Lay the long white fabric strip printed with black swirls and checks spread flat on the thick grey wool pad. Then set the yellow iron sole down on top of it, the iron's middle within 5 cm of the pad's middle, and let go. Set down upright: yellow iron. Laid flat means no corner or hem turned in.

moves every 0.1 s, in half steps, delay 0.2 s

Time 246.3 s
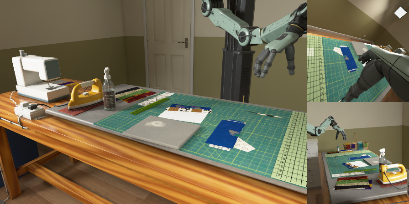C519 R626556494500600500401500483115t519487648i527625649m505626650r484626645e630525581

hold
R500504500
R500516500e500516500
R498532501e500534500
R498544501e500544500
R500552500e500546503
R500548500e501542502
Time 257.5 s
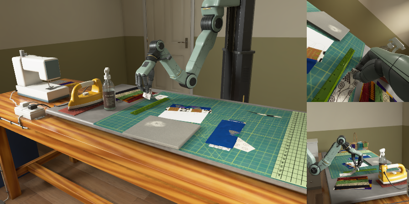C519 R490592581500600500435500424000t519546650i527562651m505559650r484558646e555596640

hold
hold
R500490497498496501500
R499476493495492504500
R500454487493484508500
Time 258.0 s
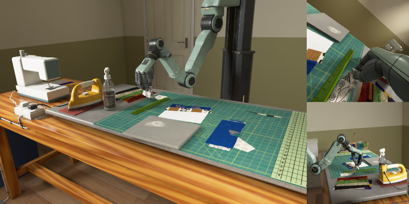C519 R490590580500600499436499423000t519546650i527562651m505559650r484558646e554595640

R502434480492476512500
R503416475487470516500
R503406472485464520500
R502402470485462520500
R502402468487464518500
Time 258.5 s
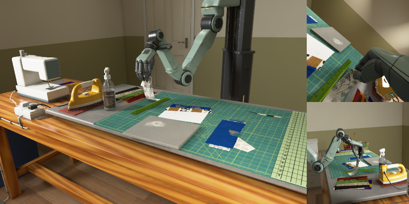C519 R490570574488599488458484411000t519546650i527562651m505559650r484558646e546589636

R502408458491462518500
R500416443494460515500
R501434425499458508500
R498450412504458502500
R498470409507464497500
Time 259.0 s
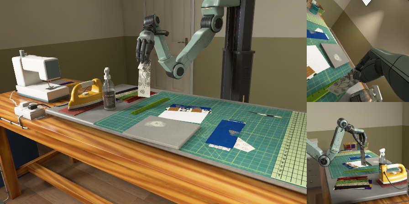C519 R490546559481595475497474403000t519546650i527561651m505559650r484558646e533573626

R498484414511470494500
R500492420511474494500
R500498430511476494500
R501502438511478491500
R502504439511482491500
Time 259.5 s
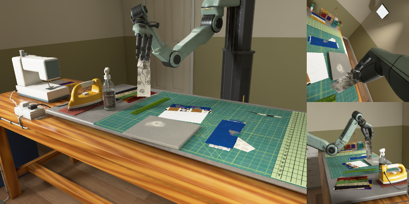C519 R490541537493598482525484405000t519546650i527561651m505559651r484558646e527552612

R508520434509490498500
R518538427506498508500
R527550425503500513500
R529554428498502517500
R529556431494502518500
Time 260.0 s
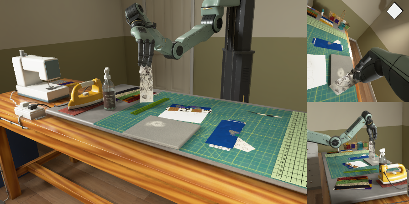C519 R494548518494599489535492407000t519546650i527561651m505559651r484558646e532543601

R528556433492502519500
R528558433494502521500
R528560433495502519500
R525558439494502518500
R523558446494500518500
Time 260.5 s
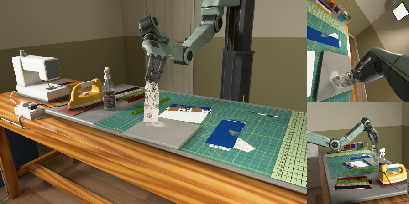C519 R502562499477596484535493407000t519546650i527561651m505559651r484558646e544550595

R519554454494500515500
R517550461496502514500
R515550462496502514500
R517552463494500512500
R514552466494500512500
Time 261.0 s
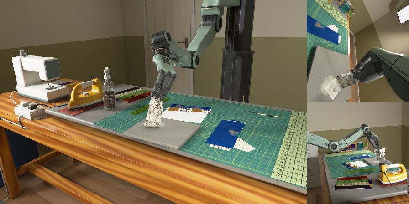C519 R507576485464591480536494407000t519546650i527562651m505559651r484558646e553555592

R515552467496500514500
R513550469496502514500
R513548472496502511500
R507542484496500508500
R502536499
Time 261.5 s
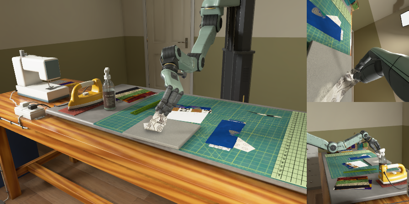C519 R510589476454586477536495407000t519546650i527562651m505559651r484558646e559559590

R496530514500500503500
R492522522
R493520523
R493520523
R492522522
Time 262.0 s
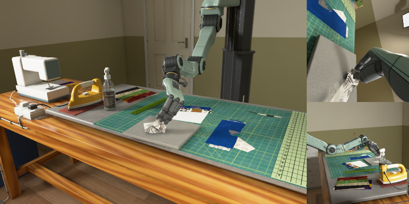C519 R509597479452585477536495407000t519546650i527562651m505559651r484558646e560565594

R491520518
R494518515
R497514513
R499508506
hold
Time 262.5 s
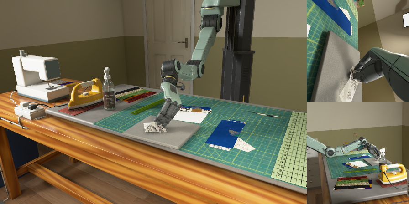C519 R507602483452585477536495407000t519546650i527562651m505559651r484558646e560570598

R500500500
hold
hold
hold
R498488501500500497500
R497474503501500492500
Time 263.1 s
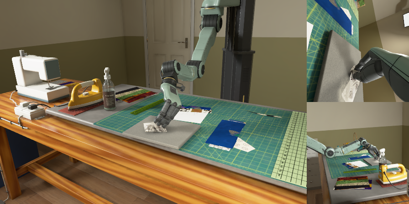C519 R507603483452585477536495407000t519546650i527562651m505559651r484558646e560570598

R493454503505500483500
R487438506508500478500
R483424508509500472500
R483420514509500470500
R481418521509500472500
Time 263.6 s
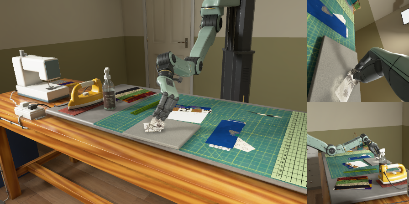C519 R506591484464591480536494407000t519546650i527562651m505559651r484558646e553558593

R482420525508498475500
R481424533508498478500
R480428539505500481500
R480434545503500482500
R477440552505500483500
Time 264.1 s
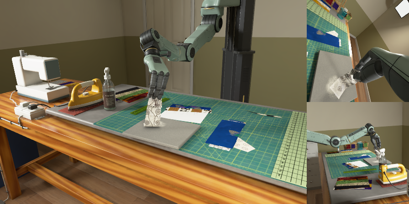C519 R502570492487598487535493406000t519546650i527561651m505559651r484558646e541541592

R479454553506500485500
R481466553504500489500
R484480554502500493500
R487490554502500496500
R486496555502500496500
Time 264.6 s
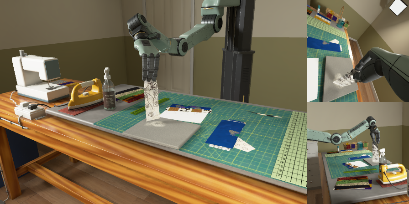C519 R497556506500600490533491406000t519546650i527561651m505559651r484558646e533539598

R486498553502500496500
R489500540
R494500525502500499500
R498502514
hold
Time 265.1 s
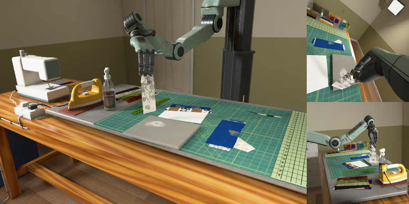C519 R493555519502600491533491406000t519546650i527561651m505559651r484558646e530544603

hold
hold
hold
hold
hold
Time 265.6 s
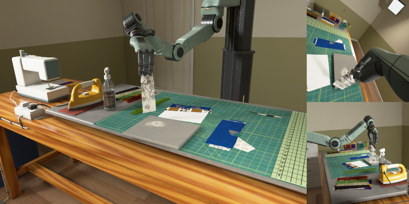C519 R493555521503600492533491406000t519546650i527561651m505559651r484558646e530545604

hold
hold
hold
hold
hold
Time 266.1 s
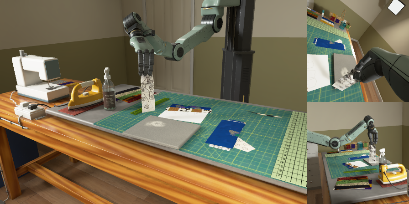C519 R493555521503600492533491406000t519546650i527561651m505559651r484558646e530545604

hold
hold
hold
hold
hold
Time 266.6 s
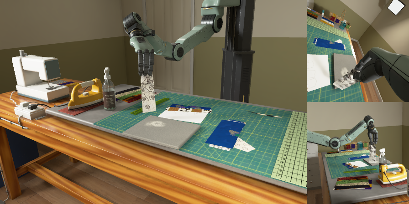C519 R493555521503600492533491406000t519546650i527561651m505559651r484558646e530545604

hold
hold
R502506493
R504516486
R511530476
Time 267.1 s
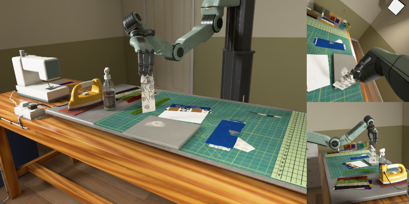C519 R493555520503600492533491406000t519546650i527561651m505559651r484558646e530545603

R515540465
R518542449498500501500
R522540438
R524540434497500503500
R524542434495500504500
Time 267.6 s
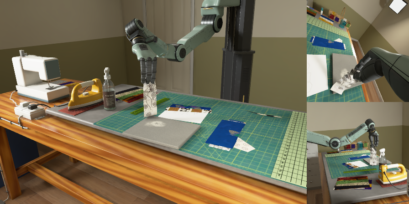C519 R497565510503600492533491406000t519546650i527561651m505559651r484558646e535544599

R521544440497500505500
R519542447497500505500
R516540453495500509500
R516540459496502511500
R517542463496502511500
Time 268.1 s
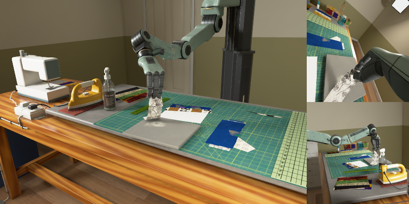C519 R503578492498599489534490406000t519546650i527561651m505559651r484558646e540541593

R515544465494500512500
R514544466496500514500
R512540470497500513500
R508536481498500510500
R503530495499500508500
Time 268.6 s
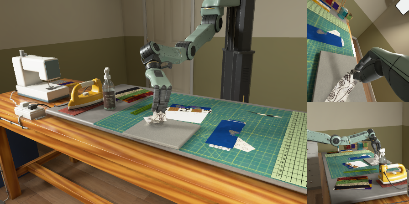C519 R507589483488598487534491407000t519546650i527561651m505559651r484558646e546542589

R498526510502502506500
R494522518503502503500
R494520521504500502500
R492520522504500502500
R492520519504502502500
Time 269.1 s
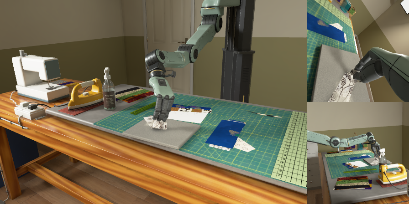C519 R506597485482598488534495406000t519546650i527561651m505559651r484558646e548548590

R494520515
R497516513503500500500
R498514510504500502500
hold
R501502502
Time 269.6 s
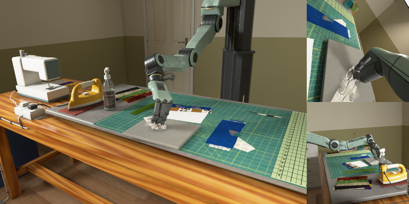C519 R505602489481598491534498406000t519546650i527561651m505559651r484558646e548552592

hold
hold
hold
R498510504
R497518505
R498514504
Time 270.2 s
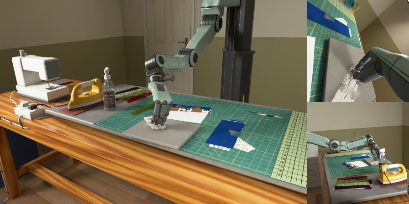C519 R505603489480598492534499406000t519546650i527561651m505559651r484558646e548552593

R501508502i500493498r500501500
R502508493504500502500t501507498i500497499m501500499r500503500
R504508486505502503500i500498499m501501499
R509506485507502505500t501502498i500505500m500506499r500507500
R507506487507502505500t501506499m500503500r500503500
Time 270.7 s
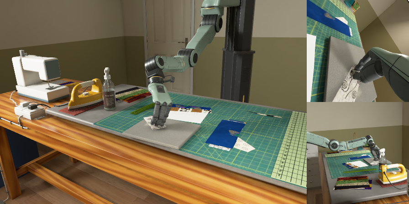C519 R504604489480598493533500406000t519545650i528560650m505559650r484560646e548550591

R506506488504500505500t502504498i500508500m500505500r500505500
R504504489500500503500t502507498i500507499m500502500r500501500
R505506491500500503500t502503498i500513498m500505500r500504500
R504506489498500504500t502503499m500501500r500501500
R506504488t502497499i500512500m500504500r500504500
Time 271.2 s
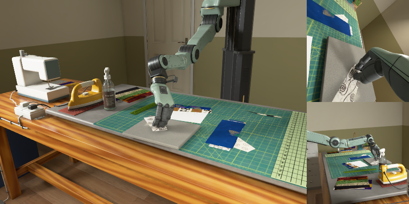C519 R506604486476597496532504405000t519547648i527564649m505565650r484565646e550546588

R505502491500500503500t500495500i500511501m500504500r500504500
R504502492497500503500t499491501i500513501m500507500r500508500
R505502491497500503500t499493501i500509501r500505500
R505504491497498503500t500492501i500510502m500507500r500507500
R505504491497498503500i500507502m500504500
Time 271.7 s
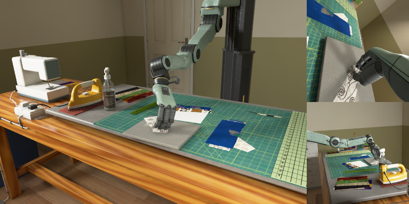C519 R507605483473596494532503405014t520542648i527578647m505572650r484572645e551547588

R504504492497500503500t500493500i500510502m500506500r500507500
R504506492497500503500t500496500i500507502m500503500r500503500
R502506493497498503500t500494500i500509502m500506500r500505500
R503506495497498503500t500497500i501507502m500503500
R503508495497500503500t500494500i501509501m500506500r500506500
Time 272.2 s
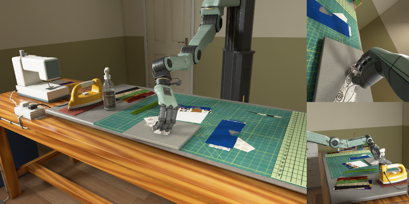C519 R508604481471595490533500406031t519532649i527585649m505580650r484581646e552548588

R504508492497500503500t500497500i501506501m500502500r500502500
R505508493t500495500i501509500m500505500r500505500
R505508493500500503500t500498500i501506500m500502500r500502500
R504510492500500503500t500495500i501509500m500505500r500505500
R504508492500500503500t500497500i501506501m500502500r500502500
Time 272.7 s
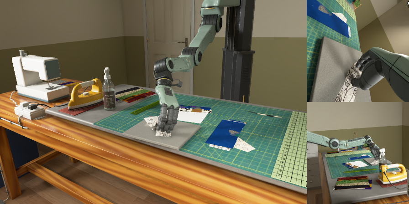C519 R508604479469594487534498406042t519527649i527590650m505586650r484587646e553550588

R503508495t500495500i501510501m500505500r500505500
R503508495500500503500t500498500i501506501m500502500r500502500
R504510492501500504500t500495500i501509500m500505500r500505500
R504510492501500504500t500498500i501506500m500502500r500502500
R504510492t500495500i501509500m500505500r500505500
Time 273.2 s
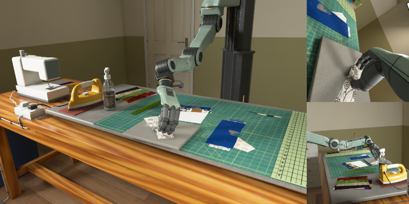C519 R509604477467593486534497406052t519522649i527595650m505591650r484592646e555550588

R505510493t500498500i501505500m500502500r500502500
R505510493t501495500i501509500m500505500r500505500
R504510492t501498500i501506500m500501500r500502500
R504510492t500495500i501509500m500504500r500504500
R503508495t500498500i500505500m500501500r500501500
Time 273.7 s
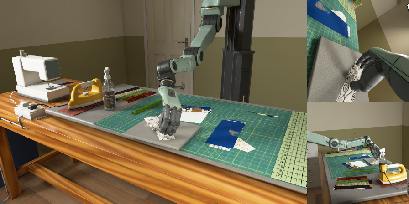C519 R510605476466593485534497406063t519516649i527600650m505597650r484597646e555548586

R503510495t500494500i501508500m500505500r500504500
R502510493t501491500i501510500m500507500r500507500
R502508496t501486500i501514499m500510500r500510500
R502506499t501483499i501516498m500511500r500511500
R500496500t502481498i501515498m500511500r500511500
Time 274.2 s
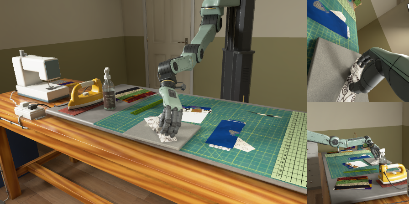C519 R510605474466593485534498406078t519509649i527609650m505603650r484604646e555545585

R498482501t502481497i500514498m500511500r500511500
R498462501t501490499i499503501m500511500r500511500
R498454501t499499501i499497502
R500460500t499505502i500494502
R500472500i500496501
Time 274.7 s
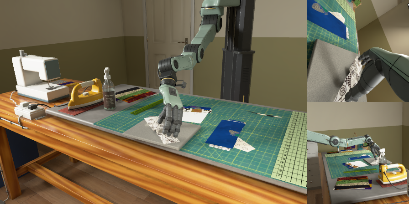C519 R510600474466593486534498406115t520484646i527628648m505621650r484622646e555545585

R500486500
hold
hold
R500498500
hold
hold
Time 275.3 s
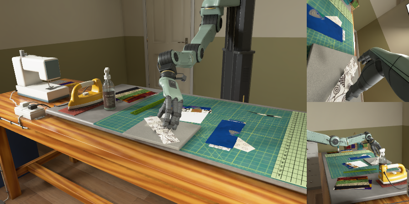C519 R510595474466593486534498406114t519489648i527622650m505623650r484623646e555545585

hold
R495502504t500502500i500498500r500498500
R492504506500500503500t500506501i500496501m500499500r500494500
R491504508t500502500i500498500r500500499
R492504509498500501500t500504500i500496500m500495500r500499500
R492504509498502501500t500504500i500496500m500495500r500497500
